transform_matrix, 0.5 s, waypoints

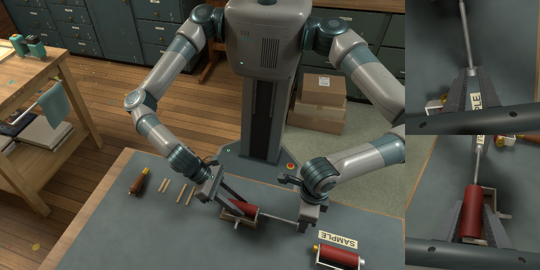R 652 95 41, -2 73 -68, 100 2 0, 39. L 649 288 37, 0 0 -100, -100 -2 0, 21. Camera 1150 227 915, -62 -31 -72, -37 93 -7
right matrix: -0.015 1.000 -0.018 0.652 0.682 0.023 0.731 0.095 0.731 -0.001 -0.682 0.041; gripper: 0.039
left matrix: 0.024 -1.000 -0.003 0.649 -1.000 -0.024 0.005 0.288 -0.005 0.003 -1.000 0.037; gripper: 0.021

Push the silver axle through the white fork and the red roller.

right matrix: -0.017 1.000 -0.016 0.653 0.680 0.024 0.732 0.095 0.733 0.002 -0.681 0.040; gripper: 0.029
left matrix: 0.024 -1.000 -0.004 0.649 -1.000 -0.024 0.003 0.274 -0.004 0.004 -1.000 0.037; gripper: 0.000
